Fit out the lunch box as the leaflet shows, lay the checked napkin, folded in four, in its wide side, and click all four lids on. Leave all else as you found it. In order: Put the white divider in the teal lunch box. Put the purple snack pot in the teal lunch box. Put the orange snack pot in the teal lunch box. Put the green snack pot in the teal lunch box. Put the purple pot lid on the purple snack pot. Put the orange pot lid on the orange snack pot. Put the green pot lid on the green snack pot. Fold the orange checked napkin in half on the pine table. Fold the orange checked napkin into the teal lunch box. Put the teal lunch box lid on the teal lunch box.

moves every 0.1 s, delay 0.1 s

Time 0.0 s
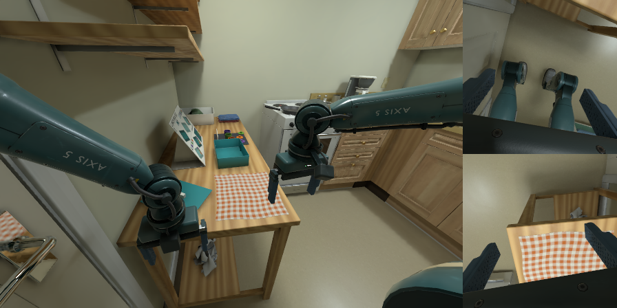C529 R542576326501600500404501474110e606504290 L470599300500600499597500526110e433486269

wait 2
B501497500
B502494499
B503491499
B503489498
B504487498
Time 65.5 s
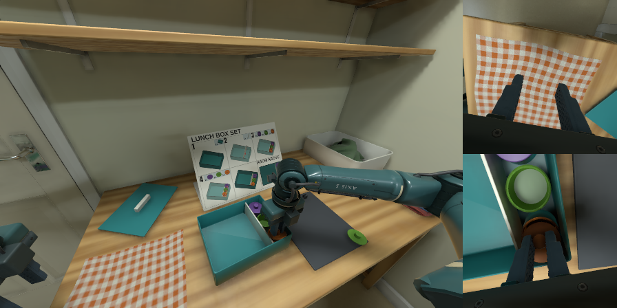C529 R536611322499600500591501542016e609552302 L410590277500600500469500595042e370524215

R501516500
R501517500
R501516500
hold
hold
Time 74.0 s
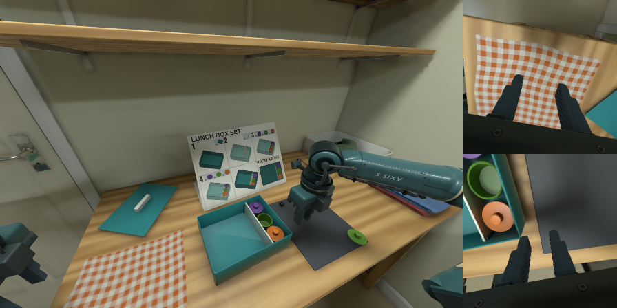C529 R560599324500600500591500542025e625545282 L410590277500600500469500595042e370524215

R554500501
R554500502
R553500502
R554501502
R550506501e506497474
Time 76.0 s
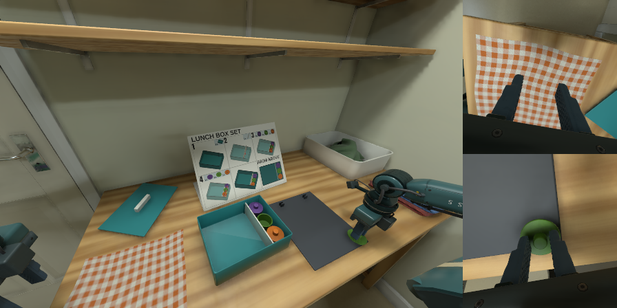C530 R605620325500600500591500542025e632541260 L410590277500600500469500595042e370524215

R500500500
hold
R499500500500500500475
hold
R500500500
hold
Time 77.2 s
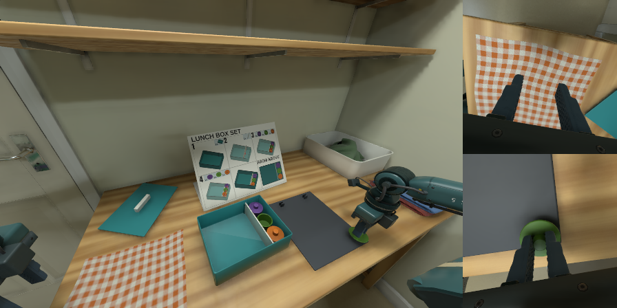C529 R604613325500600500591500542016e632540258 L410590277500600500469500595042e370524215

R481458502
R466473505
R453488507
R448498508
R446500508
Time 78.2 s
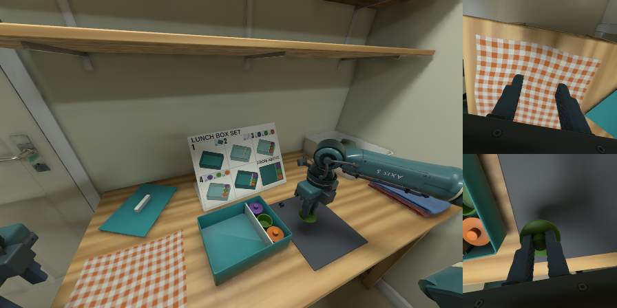C529 R556601332501600500591500542016e619547292 L410590277500600500469500595042e370524215

R448500508
R452501507
R459500505
R470500504
R480500503
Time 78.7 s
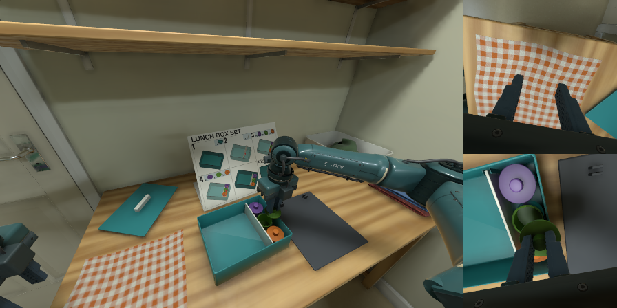C529 R533601336501600500591500542016e602549308 L410590277500600500469500595042e370524215

R490500501
hold
R500500500
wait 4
R501500500
hold
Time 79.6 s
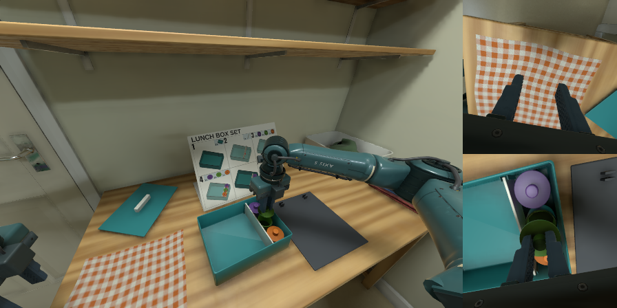C529 R530601336500600500591500542016e600550310 L410590277500600500469500595042e370524215

hold
hold
R500511500
R501521500
R501524500
R500522500
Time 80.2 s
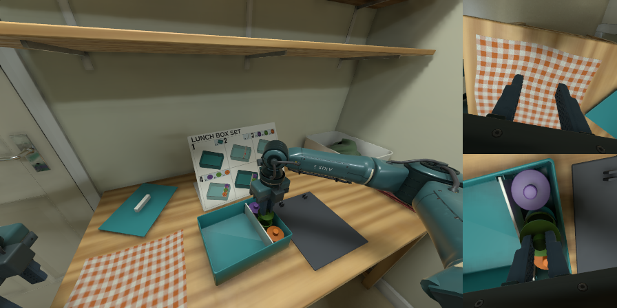C530 R530607336500600500591500542016e600552309 L410590277500600500469500595042e370524215

R499517500
R500512500
R500510500e500500500
R500512500
hold
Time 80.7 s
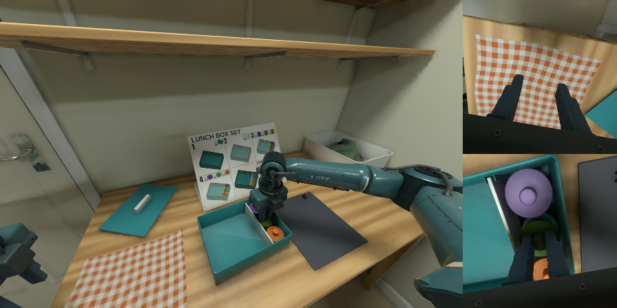C529 R530613336500600501591500542016e600554310 L410590277500600500469500595042e370524215

R501512500
hold
hold
R501506500499500500510 L503508504e499503505
R501502500499500500509 L506517506e499505511
R500501500 L506518506e499504512
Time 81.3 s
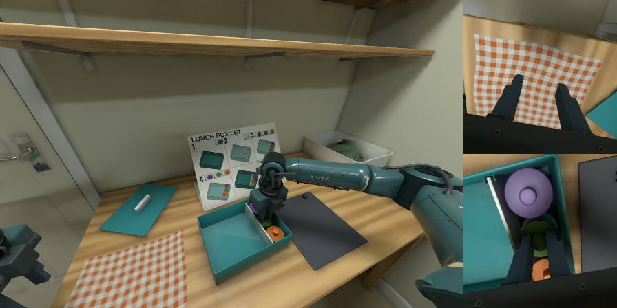C530 R530613336500600500591500542025e600553309 L412593278500600500469500595042e369525217

R500496500 L505513504e499502509
R500482500 L503507502
R497468498500499500500
R487464492501492500500 L500500500
R475469484500484500500
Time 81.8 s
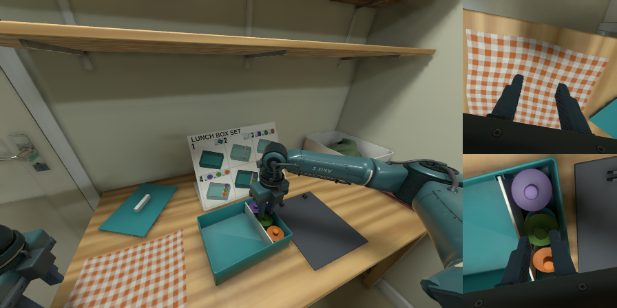C529 R528602334500600500589500546025e599550310 L413597279500600500469500595042e369525220

R464482478500477500500
R458494474500473500500
R455499473500471500500
R454500473500471500500e459499517
R455501473500471500500e455496515
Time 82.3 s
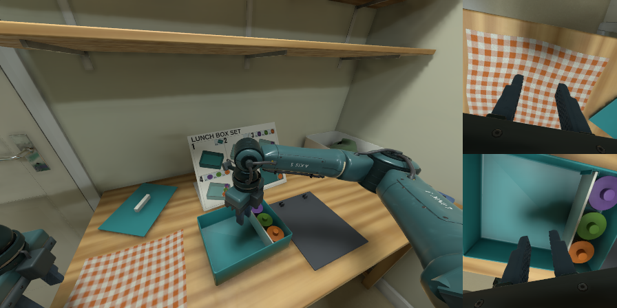C529 R506597321500600500556500583025e580549320 L413597279500600500469500595042e369525220

R455500472500471500500e452499512
R455500472500471500500e452500509
R455500473500471500500e449501505
R455501472500471500500e449500502
R456500473500472501500
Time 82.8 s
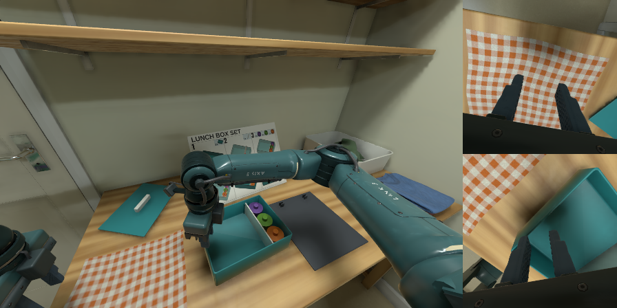C529 R481597306501600500504500600025e553548324 L413597279500600500469500595042e369525220

R461500477500476501500
R468500481500480500500
R477500486500485500500
R486500491500490500500
R493500496
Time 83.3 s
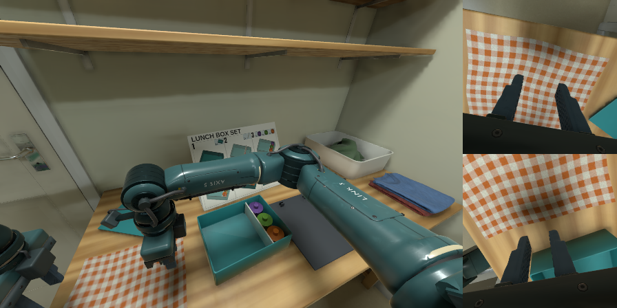C529 R466597297500600501470500595025e536547321 L413597279500600500469500595042e369525220

hold
R500500500499500501500
hold
R500500500500500500500
R500502500500500500517 L500502500
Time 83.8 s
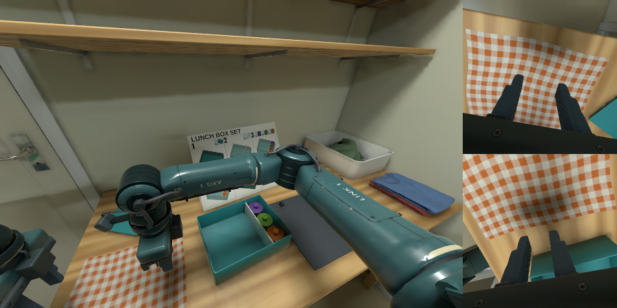C529 R465597296500600500469500595025e536547321 L413597279500600500469500595042e369525220

R499514501 L499514500500499500500e498508502
R498527502500499500500 L498527500e497515504
R497536502 L498537500500498500500e496521505
R497539502500498500500 L498540499e497522506
R498536501 L499536499500499500500e498520506
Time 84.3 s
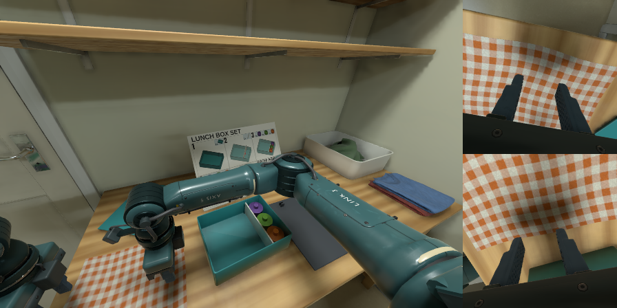C529 R464612297500600500467500594042e536555320 L412612279500600500467500594042e368534223

R499531501 L499531500e499517506
R499524501 L499524500e499515503
R499519501 L500519500e499512502
R500514500 L500514500e499509501
R500510500 L500510500e500506502
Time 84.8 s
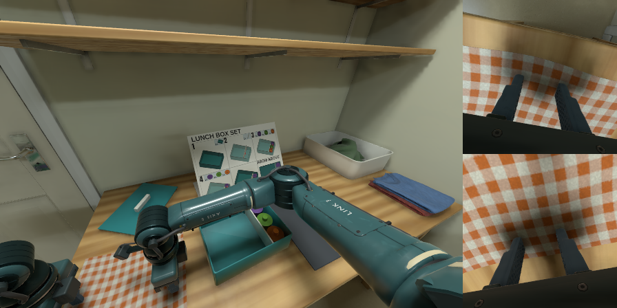C529 R464624297500600500467500594042e535561319 L412624279500600500467500594042e368541225

R500506500 L500508500
hold
hold
R500505500 L500505500501499500497
R500504500 L500502500501499500490
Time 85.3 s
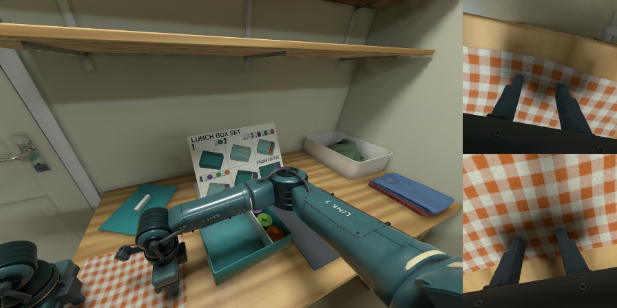C529 R463624298500600500467500594042e535561319 L412624279500600499467501594040e367541225

L500502500501500500504
L499502500501500500509
hold
hold
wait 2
R502503501500500500490 L501502500500500500490
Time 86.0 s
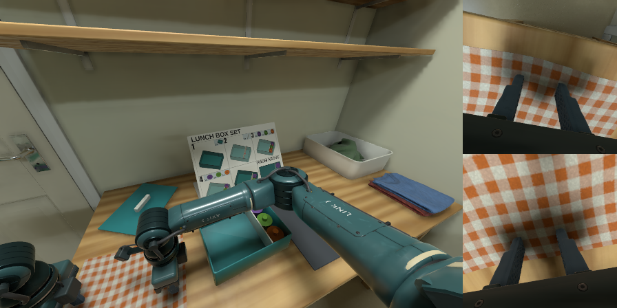C529 R464624297500600500467500594042e535561319 L412624279500600500466500594042e367541224

R503503501500500500490 L502502501500500500490
R502503501500500500490 L502502501500500500490
R501503501500500500490 L501502501500500500490
R501503501500500500490 L500502500501500500490
R501503500500500500490 L499502500501500500490
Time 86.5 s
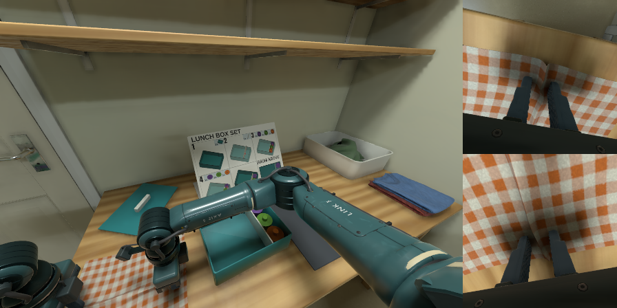C529 R464624298500600500466500594019e536561319 L413624279500600500466500594018e368541225

R501503500500500500490 L499502500500500500493
R501503501500500499494 L499502500500500500494
L500502500
L500502500500500500495
R501503500500500500495
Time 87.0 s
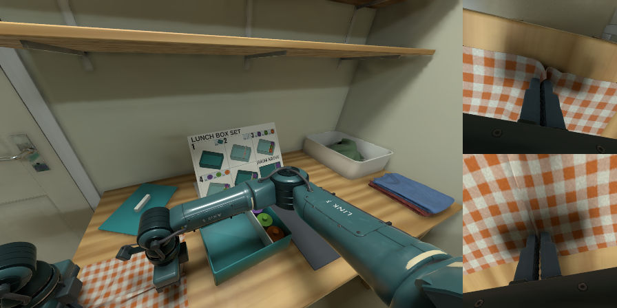C529 R464624298500600500466500594005e536561319 L413624279500600501466500594002e368541225

hold
hold
R501502501 L500500500
R501492503 L499491501
R500481506 L498479505
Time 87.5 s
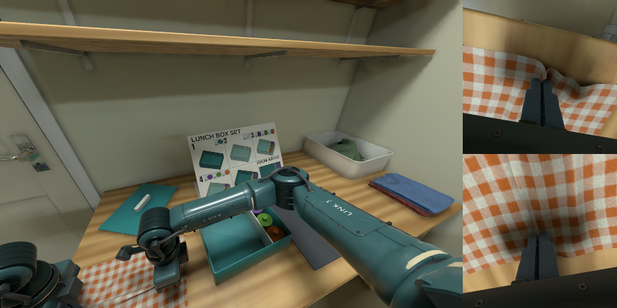C530 R464623298500600500466500594002e536560319 L413622279501600501466500594002e368541224

R498471516 L497470516
R496467527 L495468527
R495466534 L494467534
R494466535 L494466535
R494466534 L494466534e507482523
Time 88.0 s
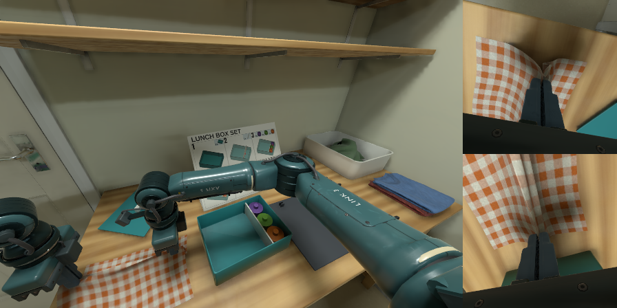C530 R462605312500600500466500594002e536550321 L410605294501600500466500594002e369535232

R494466534 L494466534
R495466534 L494466534
R495466534 L494467534
R494467533 L494467534
R495470530 L495470530
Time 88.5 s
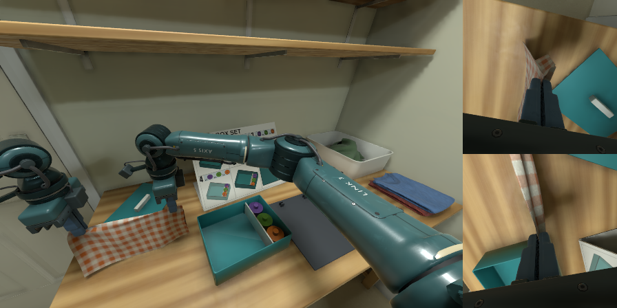C529 R459587331500600500467500594002e533540320 L407586312500600500466500594002e374527244

R499487515 L499488515
R503506499 L503507498
R506520486 L506520485
R508525479 L507525478
R509528475 L509528474
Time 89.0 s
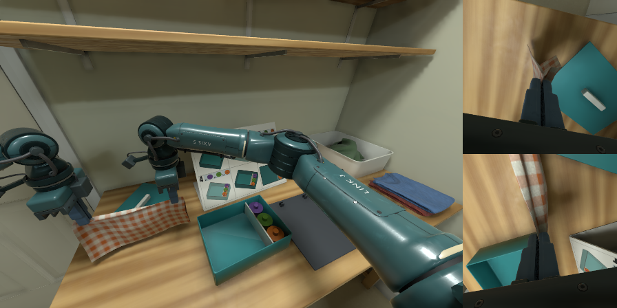C529 R461590329500600500466500594002e535541321 L409589311500600501466500594002e374528244

R510528474 L509528473
R510528473 L509528474e494507486
R510528473 L510529473
R510527474 L509526474
R509526474 L509526474
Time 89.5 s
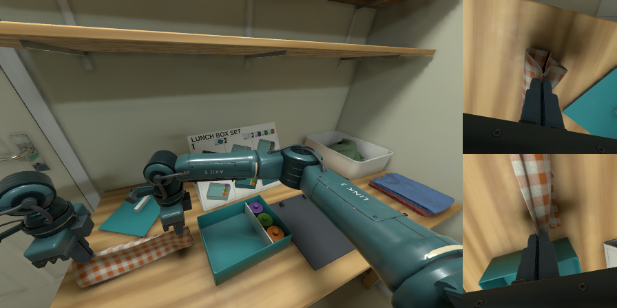C529 R466605315500600500466500594002e540550322 L414605296500600501466500594002e370534237

R509524476 L508524475
R509523477 L508523477
R509523477 L508523477
R508522478 L508522477
R507520480 L507519479
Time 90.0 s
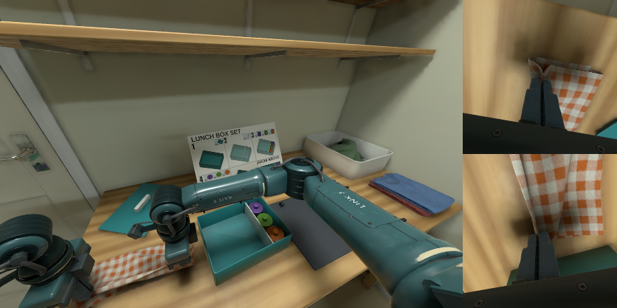C529 R470617302500600500466500594002e543557322 L419617283500600500466500594002e369539231

R506515484 L506515484
R503509491 L503509491
hold
hold
hold
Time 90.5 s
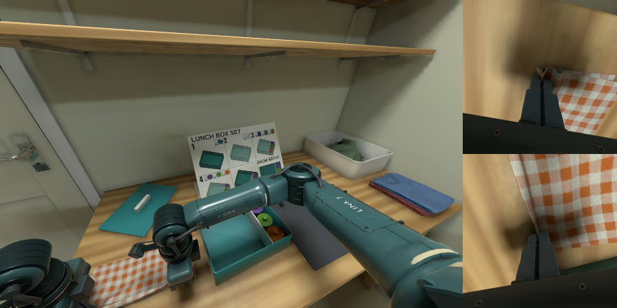C529 R472621297500600500466500594002e543559321 L420621279500600500466500594002e368541230

hold
R502500496500500500540 L501500497500500500540
R503501493 L502500493
R503501492 L503500491
R503500492 L503500492
R503500492 L503500492
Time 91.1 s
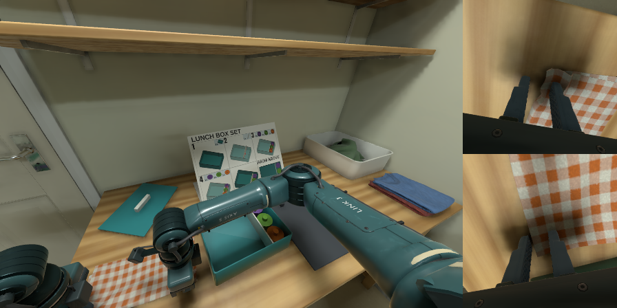C529 R473622294500600500466500594032e543560321 L421621276500600500466500594036e368541228

R503500492 L502500492
R502497492 L502498493
R502492493 L502493494
R501481496 L502481497e500491495
R500471498500498500500 L501471500500499500500
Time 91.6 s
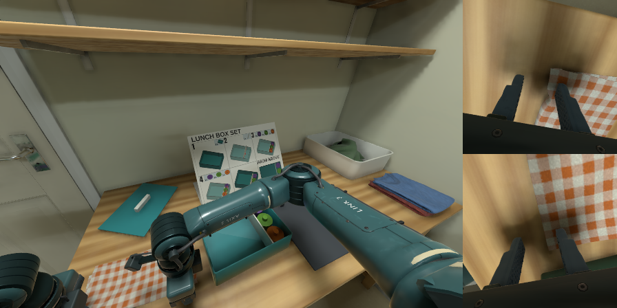C530 R474618291500600500466500594042e543558321 L423617272501600500466500594042e368540225

R498472500500491500500 L499472507500490500500
R497481500500481500500 L498480515499480500500
R495484502500470500500 L496484525499469500500
R494485502500462500500 L494485532500461500500
R493485502500457500500 L494485535500458500500e504489521
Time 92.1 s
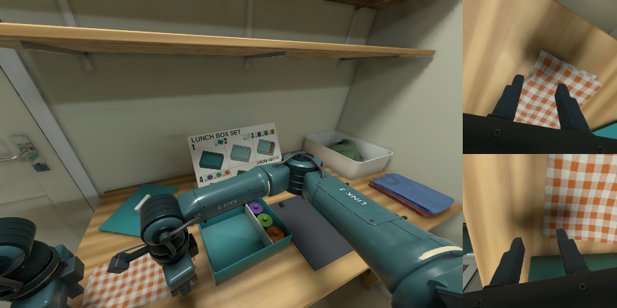C529 R472607291500600500431500572042e541551322 L421606282500600500429500571042e369536230

R493486502500457499500 L494485535500458499500e507488523
R493486502500457499500 L494485536501457500500
R491487501500457500500 L494485535501457500500
R490489500500458500500 L497487532500459500500
R488490499500461500500 L502489529500462499500
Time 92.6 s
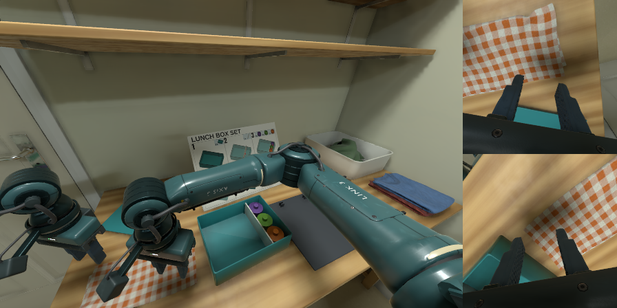C529 R468599292500600500400500500042e536546322 L418598301500600500400500499042e373531242

R483490497500469500500 L511491527500470500500e512490525
R476491494500479500500 L519493526500480500500e516488529
R467494491500489500500 L529495523501490500500e518492531
R462497488 L535497518501497500500e520494531
R468499488 L531499513e517497525
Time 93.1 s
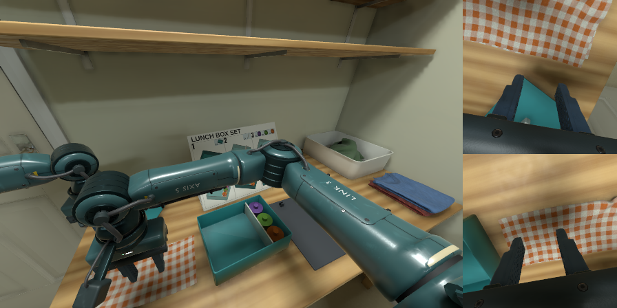C529 R453595288501600500406501466042e522543316 L430594314500600500406500466042e382526258

R478500492 L522500509e512500517
R488500496 L512500504e507499509
L504500501
hold
hold
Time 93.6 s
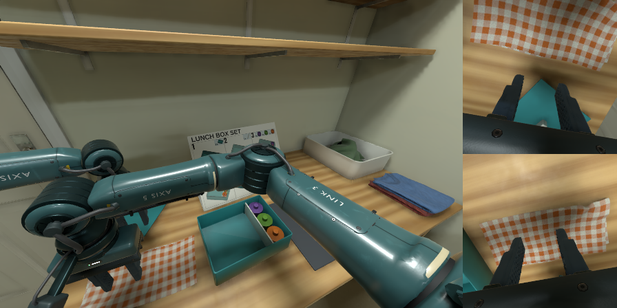C529 R447595286500600500406500466042e516543313 L436594317500600500406500467042e385526263

R500514502500501501522 L501514498500500500522
R499529503 L502529497500501500500
R498538504500502500500 L503539496500502500500
R498541504 L503541496500502500500
R499538503500501500500 L503538496
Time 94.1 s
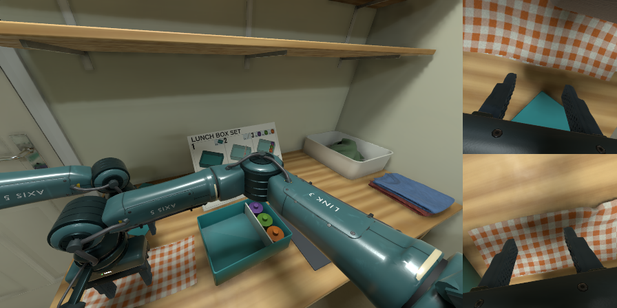C529 R446610287500600500405500468064e517550313 L437609315500600500405500469064e385533265

R500532503 L502533497
R500525501 L501525499
R500520500 L500519500
R500514500 L500514500
R500510500 L500511500
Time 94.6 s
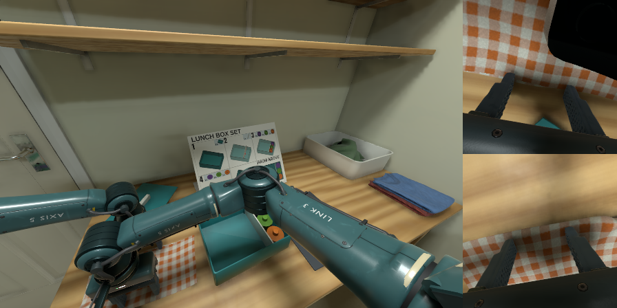C529 R446623288500600500405500469064e517557312 L438623314500600500405500469064e386539267

R500505500 L500506500
hold
hold
R500503500
R500504500 L500503500
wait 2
R500504502500501500490 L499503501500500500490
R499504503500501500490 L499503503500500500490
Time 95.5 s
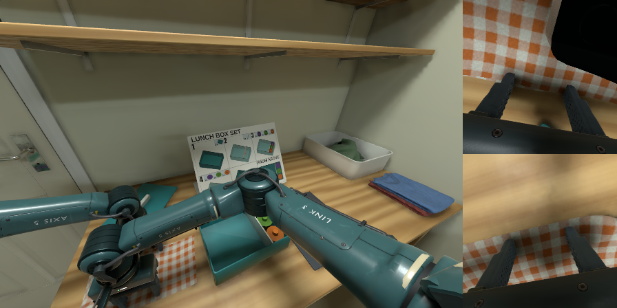C529 R446624288500600500405500469059e516557312 L438624314500600500405500469060e386540268

R500504503500500500490 L499503502500500500490
R500504502500500500490 L499503501500500500490
R500504501500500500490 L499503500500500500490
R500504501500500500490 L499503500500500500490
R500504501500500500490 L499503500499500500490
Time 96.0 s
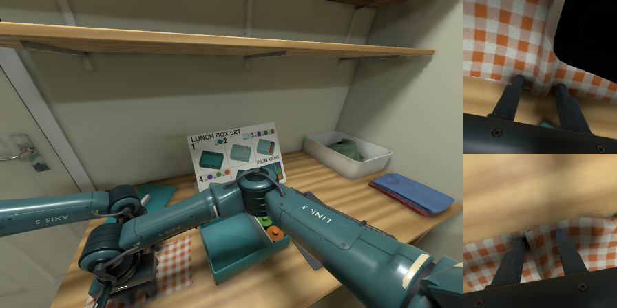C529 R446624289500600500405500469035e516557312 L438624315500600500405500469034e386540268

R501504501500500500490 L499503500499500500490
R501504501500500500490 L499503500500500500490
R500504501500500500490 L499503499500500500490
R500504500500500500490 L499503499500500500490
R500504500499500500492 L499503500500500500492
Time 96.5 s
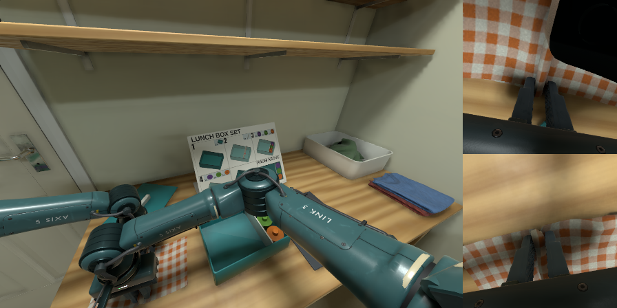C529 R446624289499600501405500469011e516557312 L438624315500600500405500469013e386540268

R500504500499500500494 L499503500500500500494
hold
L499503500500500500495
hold
R501504501500500499500
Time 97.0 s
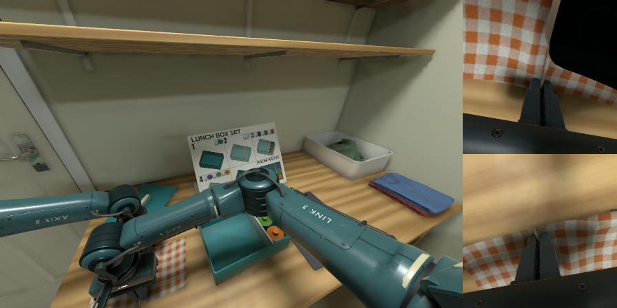C529 R446624289499600500405499469003e517557312 L438624315500600500405500469003e386540268

R501502501 L499501500e500497500
R501490501 L499490499e500490499
R501477501 L501476499e498485496
R504467501 L503467499
R508465502 L507465500499499500500
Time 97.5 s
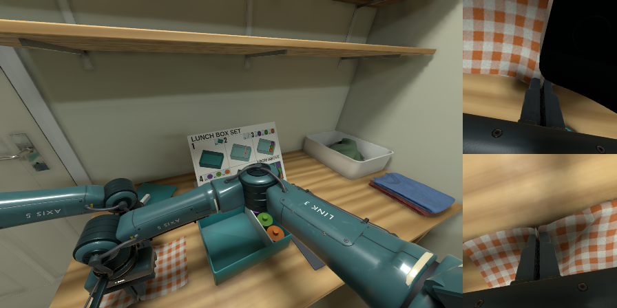C529 R447615289500600500405500469003e517552313 L438615315500600501405500469003e386534266

R516462505500498500500 L515462503499498500500
R525459507500496500500 L524459505500497500500
R531458507500496500500 L529457506500496500500
R534458508500496500500 L531457506499496500500
R534459508500496499500 L532458507499496500500
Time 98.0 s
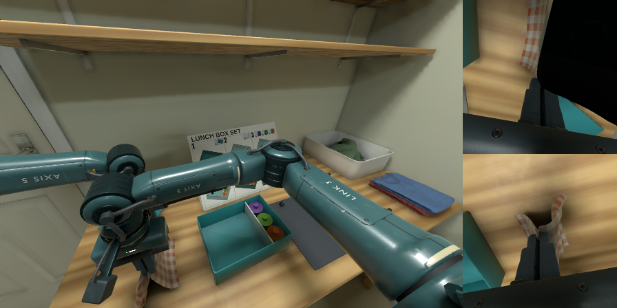C529 R460593292499600500407499464003e530541320 L451592317500600500407500464003e393524271

R535461509500496499500 L533460508500496500500
R538466511500496499500 L537465511500496500500e530480516
R542473514500497499500 L541474514500497500500e535484519
R544483518 L544485517e539491521
R545493520e551492501 L543495519
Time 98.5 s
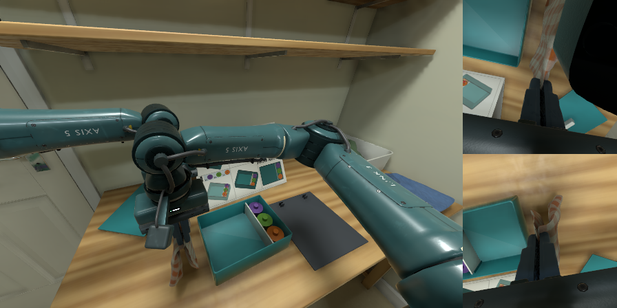C529 R481577299500600501409500459003e551534323 L471577324499600500409499458003e410516281

R542503519499500500500e549497498 L539505518
R535510516e542506497 L533512515
R519523509e522512498 L517524508
R503533502e505517501 L501533501501500499500
R497536500501500497500 L496536500501500497500
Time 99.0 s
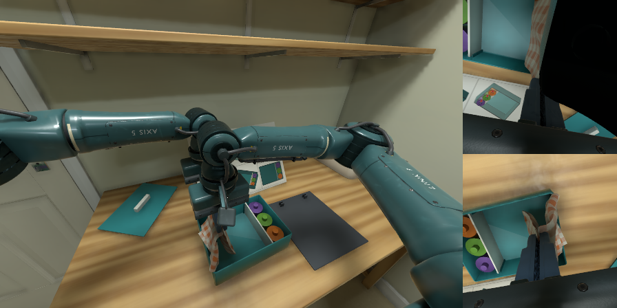C530 R495585306499600500409499459003e568537323 L484586330500600500409500459003e422521288

R501535500502500496500 L502534501502500496500
R511532505503500495500 L512531505503500494500
R519528509504500493500 L520528509504500492500
R524526512504500491500 L524527512504500492500
R525525512504500491500 L524525512504500491500
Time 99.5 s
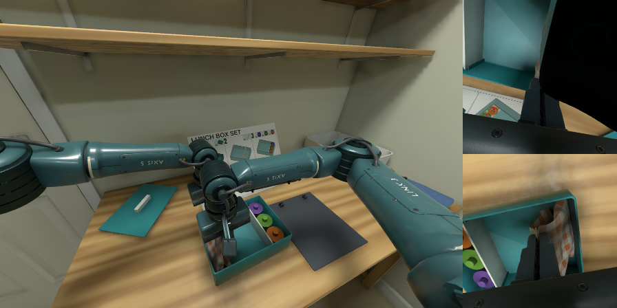C529 R502603309511599505410512459003e569545323 L491603333511599505410512459003e423532290

R525526512504500491500 L524525511504500491500
R524525511504500492500 L523524511504500492500
R522523510504500492500 L522523510504500492500
R519520509503500493500 L519520509504500492500
R516518508503500494500 L516518508503499493500
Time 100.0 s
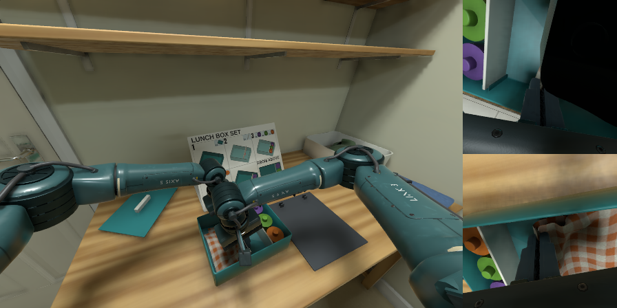C529 R514616314526596512413528460003e573549322 L503615338526596512413529460003e428543292

R514516507503500494500 L513515507503499494500
R508509504 L508509504
hold
R500500499
hold
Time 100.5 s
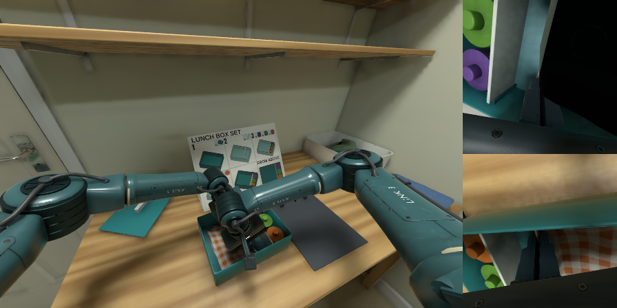C529 R518620316531594514415534461003e573550322 L507620340531594514415534461003e430547293

R500500500
hold
R501500501500500500517 L501500500500500500517
R503499502 L503500501
R505499502 L505499502
R505498502 L505499502
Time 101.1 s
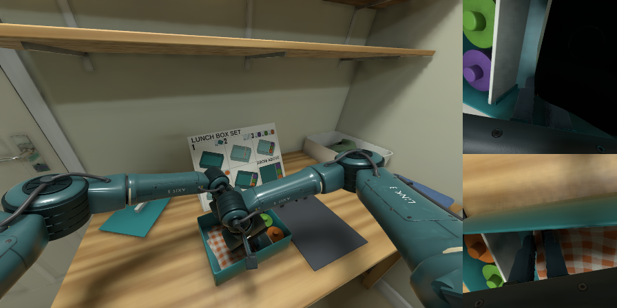C529 R519620317531594514415534461020e575550321 L508619341531594514415534461020e431547293

R504494502499500501500 L504495501500500501500
R503486501498500503500 L503490501499500502500
R501478500497500506500 L503482501498500504500
R499472500496500509500 L501476500497500507500
R498469499495500512500 L498471499495500510500
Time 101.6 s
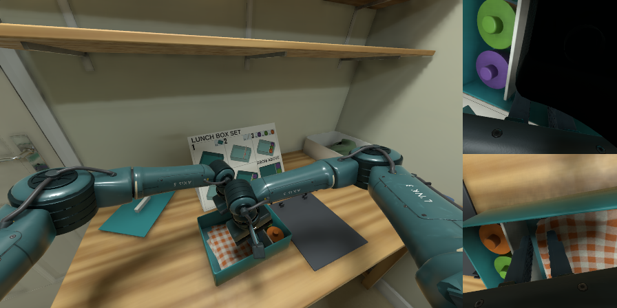C529 R521611317522597510412525459020e582546319 L510612341525596512413527460020e435542294

R497468498493500515500 L496469498494500513500
R504470500493503515500 L494469498493500515500
R516474505495508512500 L490469498493500515500
R531482510497513507500 L486471500495500511500
R544489514499516503500 L482473502
